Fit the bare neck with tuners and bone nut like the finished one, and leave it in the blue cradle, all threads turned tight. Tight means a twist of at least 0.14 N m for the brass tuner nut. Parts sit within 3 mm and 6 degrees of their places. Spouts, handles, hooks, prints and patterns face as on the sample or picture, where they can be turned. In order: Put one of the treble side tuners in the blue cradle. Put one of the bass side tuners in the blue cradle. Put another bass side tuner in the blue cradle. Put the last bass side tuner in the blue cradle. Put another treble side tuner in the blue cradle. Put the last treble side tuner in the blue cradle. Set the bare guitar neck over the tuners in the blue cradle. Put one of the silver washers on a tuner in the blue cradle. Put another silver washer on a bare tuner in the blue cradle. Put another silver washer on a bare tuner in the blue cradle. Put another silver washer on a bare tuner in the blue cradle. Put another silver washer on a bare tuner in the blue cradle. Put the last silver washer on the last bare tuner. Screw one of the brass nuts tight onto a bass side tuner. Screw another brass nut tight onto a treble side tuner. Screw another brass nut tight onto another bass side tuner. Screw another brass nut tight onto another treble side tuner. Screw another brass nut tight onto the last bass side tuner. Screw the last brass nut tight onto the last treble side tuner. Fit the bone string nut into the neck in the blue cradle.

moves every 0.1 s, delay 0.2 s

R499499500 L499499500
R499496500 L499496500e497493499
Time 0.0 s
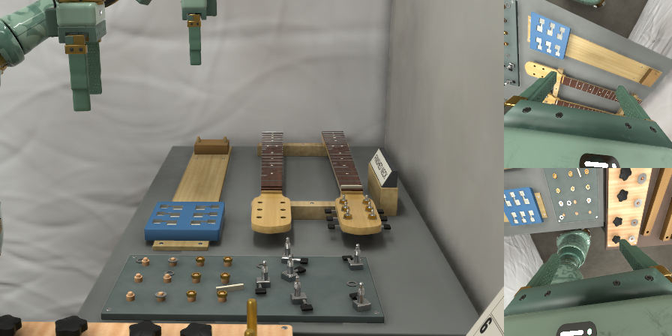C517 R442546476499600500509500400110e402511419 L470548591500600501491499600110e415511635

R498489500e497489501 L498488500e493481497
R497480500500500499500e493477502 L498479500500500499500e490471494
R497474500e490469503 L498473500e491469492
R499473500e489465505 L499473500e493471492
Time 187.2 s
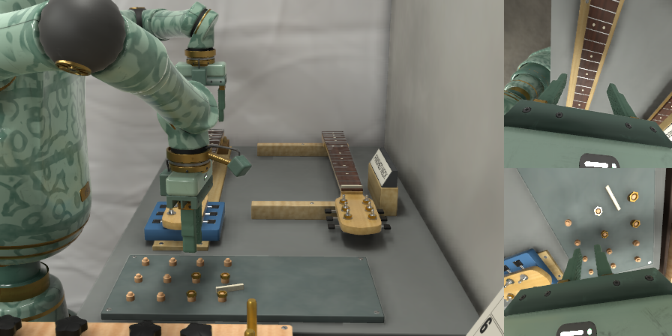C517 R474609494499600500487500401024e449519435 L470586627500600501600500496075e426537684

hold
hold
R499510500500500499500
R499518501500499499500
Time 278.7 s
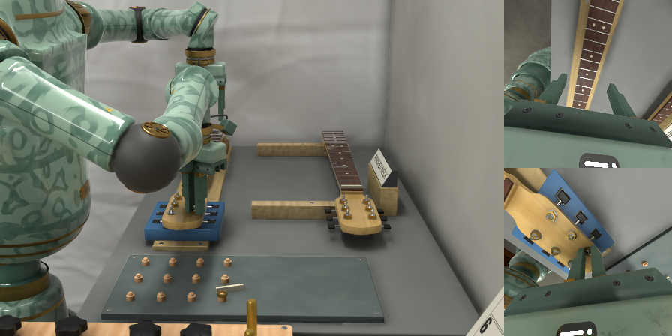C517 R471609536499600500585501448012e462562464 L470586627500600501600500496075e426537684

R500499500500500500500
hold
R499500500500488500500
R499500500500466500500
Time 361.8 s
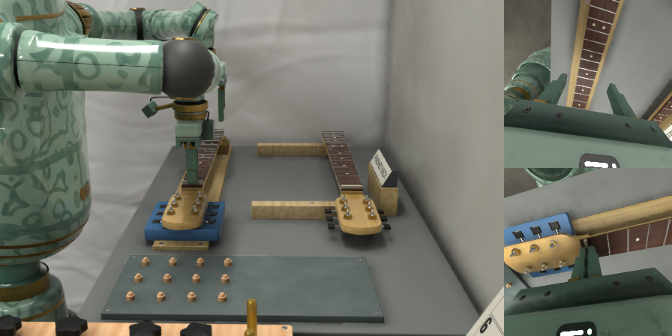C517 R467606572500600500504500600004e472538500 L470586627500600501600500496075e426537684

hold
hold
hold
R499486500
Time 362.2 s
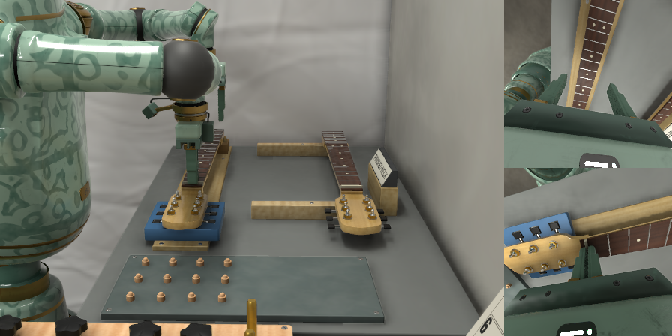C517 R467606572500600500504500600004e472538500 L470586627500600501600500496075e426537684

R499475500500496500500
R500479500500477500500
R500492500499456500500
R500499500499445500500
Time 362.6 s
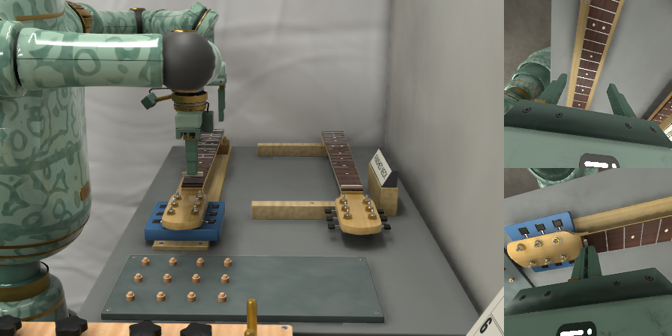C517 R467600572500600501498499600004e472535500 L470586627500600501600500496075e426537684

R500500500500442500500
R499499500500442500500
R499499499500442500500
R499500499500442500500
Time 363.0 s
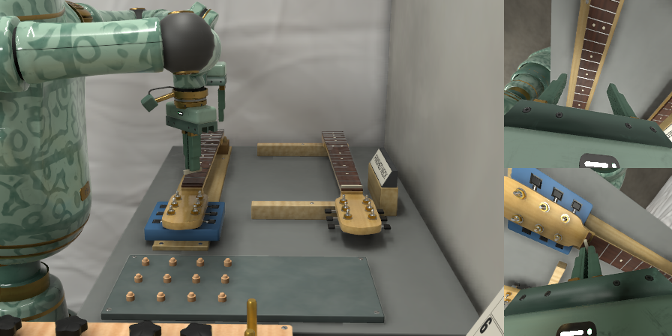C517 R467599572500600500428500570004e472528501 L470587627500600501600500496075e426537684

R500500500500442500500
R500499500500442500500
R501499497500444500500e499493500
R507500483500459500500
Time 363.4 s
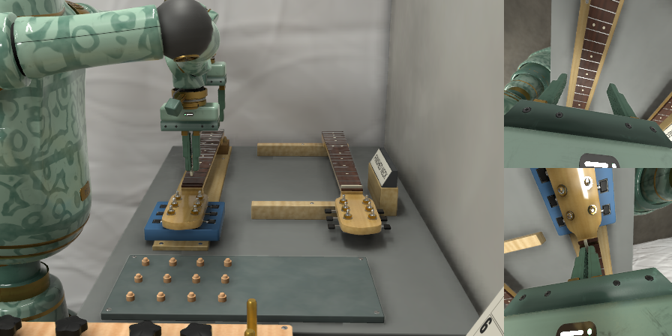C517 R467599572500600500400500494004e472523502 L470586627500600501600500496075e426537684

R515501467500474501500
R521501455500482501500
R524501450500482500500
R524502448499481500500
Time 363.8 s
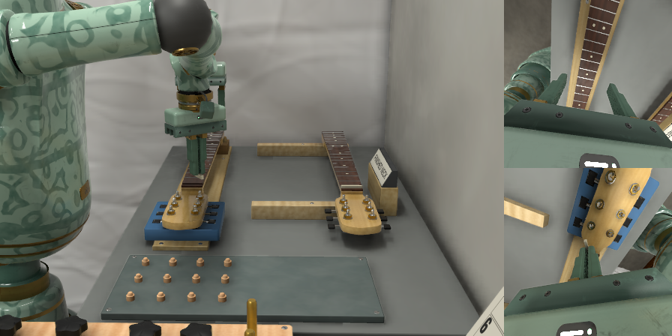C517 R471599563499600501417500444004e472520496 L470587627500600501600500496075e426537684

R523504448499481500500
R523509449499482500500
R523513450500481500500
R523515450500481500500
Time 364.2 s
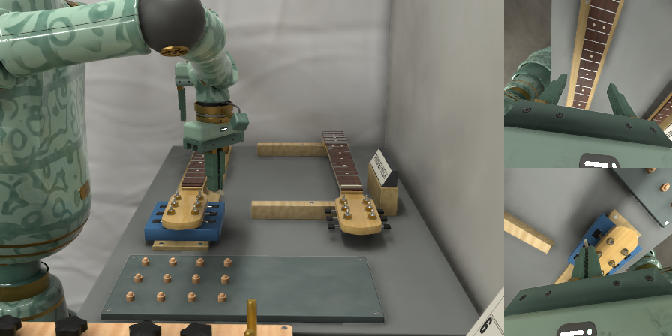C517 R481601541499600500435500424004e471518477 L470586627500600501600500496075e426537684

R523516451499481499500
R523516451499481499500
R523516451499481500500
R523516450500481500500
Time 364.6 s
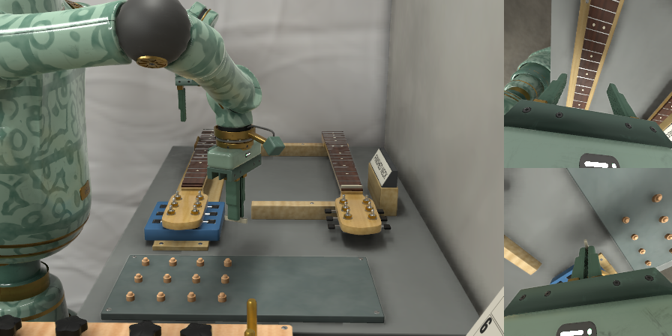C517 R491608521500600500458500409004e467520462 L470586627500600501600500496075e426537684

R522515451500481500500
R521514453500482499500
R519512459499484499510
R512504475499490500500
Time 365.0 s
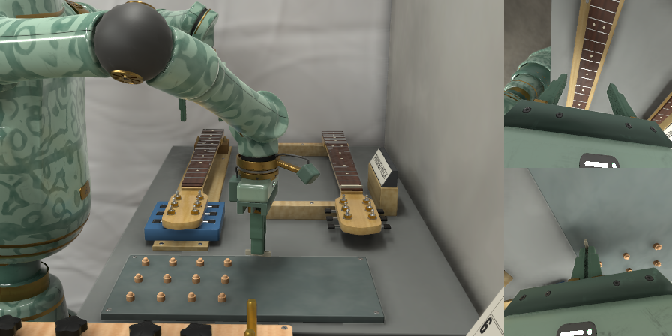C517 R500614500499600501484500401004e462523451 L470586627500600501600500496075e426537684

R504496491
R500494499
hold
hold
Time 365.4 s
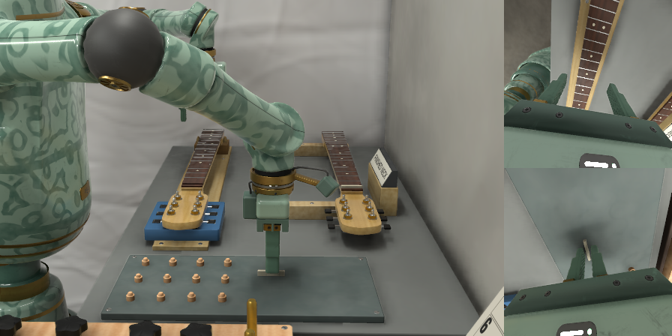C517 R505616491499600500496500400014e460524447 L470586627500600501600500496075e426537684

hold
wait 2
R500499505500500500486
R500499509
R500500511
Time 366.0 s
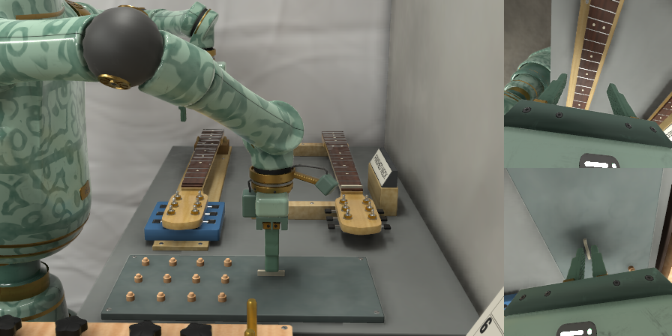C517 R504615491499600500496500400014e460524447 L470586627500600501600500496075e426537684

R500500511
R500503507
R500506502
R500506497
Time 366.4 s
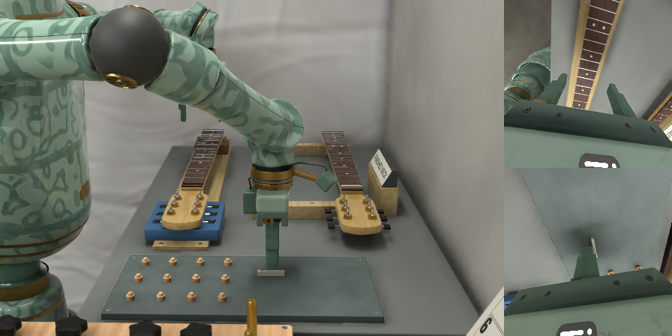C517 R505615495499600500496500400000e462524450 L470586627500600501600500496075e426537684

R500502494
R499499491
R499497490500500499530
R499492493
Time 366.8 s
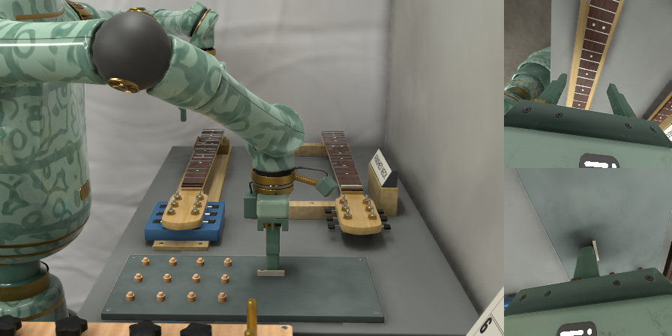C517 R505617495499600500496500400000e462525450 L470586627500600501600500496075e426537684

R500486498
R500482500
R499483500
R499489500
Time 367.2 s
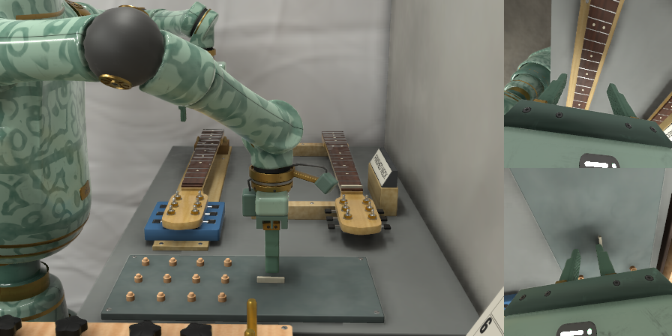C517 R505614492500600500496500400030e460523447 L470586627500600501600500496075e426537684

hold
hold
hold
R499504499500500500470
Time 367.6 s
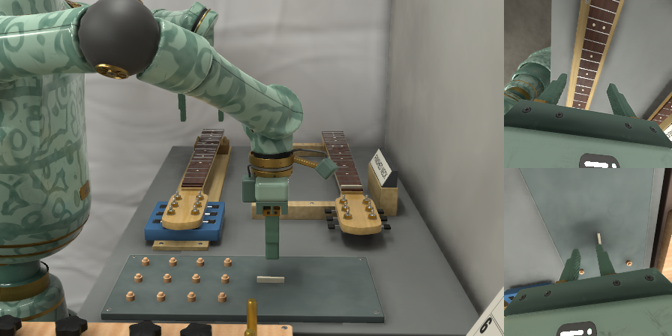C517 R505610492500600500496500400030e459520447 L470586627500600501600500496075e426537684

R499508498
R499509497
R499509497
R499509497
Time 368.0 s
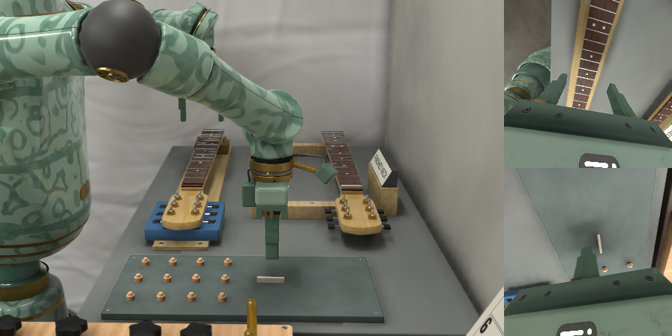C517 R505612492500600500496500400000e459521447 L470586627500600501600500496075e426537684

R498509497
R499508497
R499507498
R500506498
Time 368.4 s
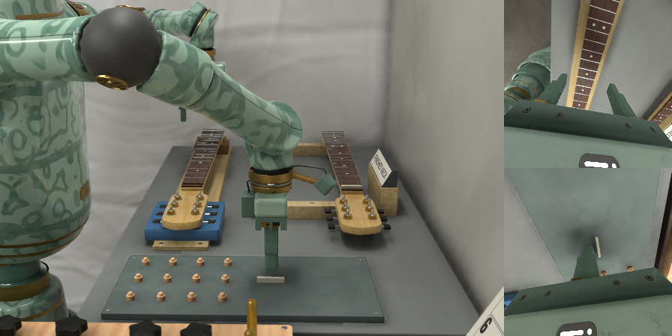C517 R504616490500600500496500400000e459524446 L470586627500600501600500496075e426537684

R500506498
R500503497
R499499496
R499496496
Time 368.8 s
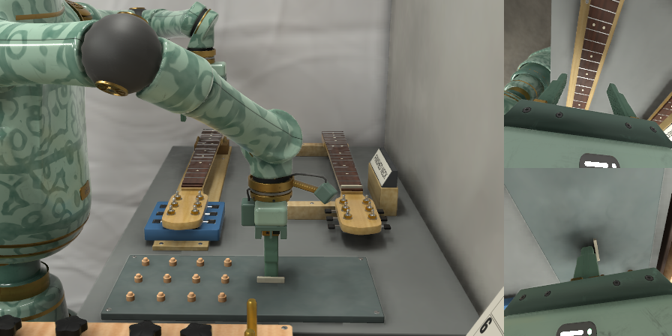C517 R504618489500600500496500400000e460525446 L470586627500600501600500496075e426537684

R499496496
R500497496
R500496495
R499493496
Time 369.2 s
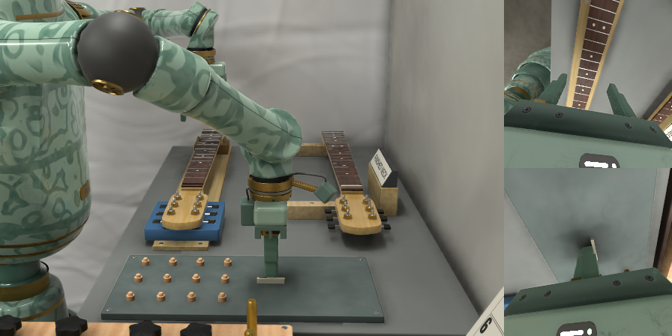C517 R504617488500600500496500400000e459525445 L470586627500600501600500496075e426537684

R499489498
R499484500
R500482500
R500488500
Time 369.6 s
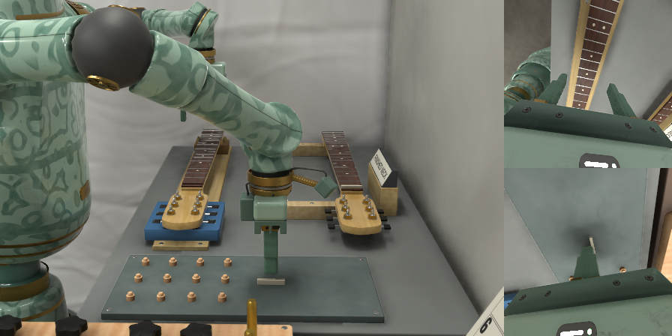C517 R504614486500600500496500400000e458523444 L470586627500600501600500496075e426537684

hold
hold
hold
R499500500500522500540
R499500500500544500540
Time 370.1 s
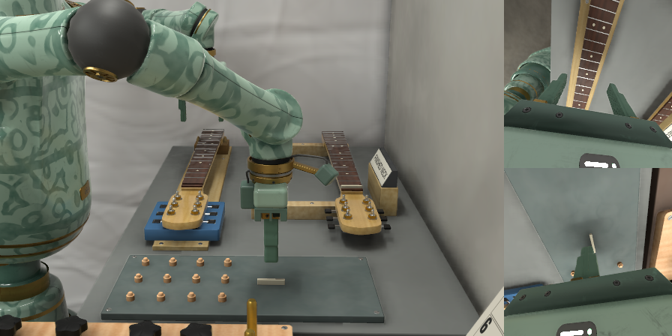C517 R504610487500600500496500400000e457521443 L470586627500600501600500496075e426537684

R500500500501554500538
R500499500501554500500
R500499500500554500500
R499500500500555500500
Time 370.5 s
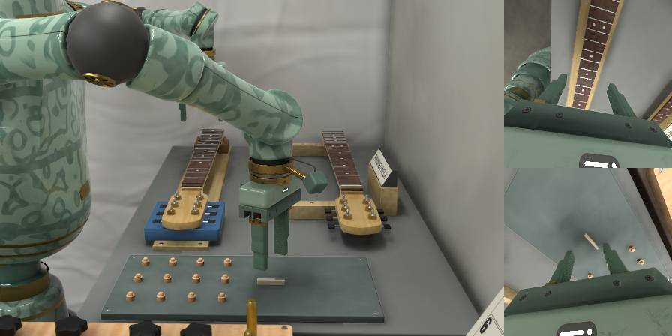C517 R504610487500600500441500419054e457522443 L470586627500600501600500496075e426537684

R500500500500555500500e499501499
R500501499500551500500
R500506499500533500500
R499514499
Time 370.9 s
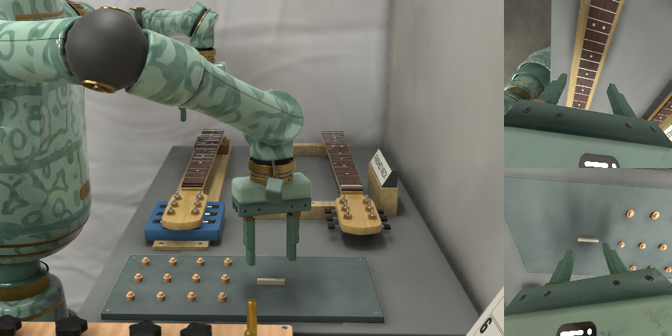C517 R504610487499600500401499484054e456524442 L470586627500600501600500496075e426537684

R500518499
R500518500
R500512500
R500506500500500499500
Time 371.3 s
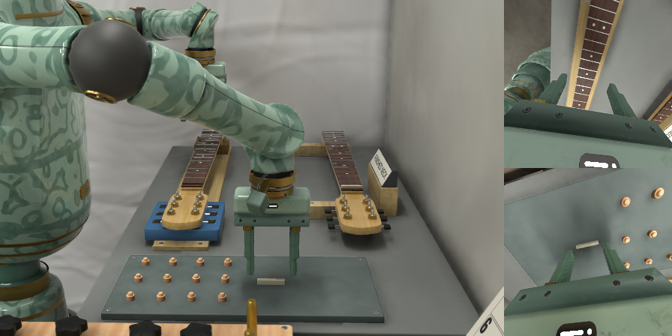C517 R504616486499600500400499504054e457527442 L470586627500600501600500496075e426537684

hold
R499500500
hold
R499499500500500500460
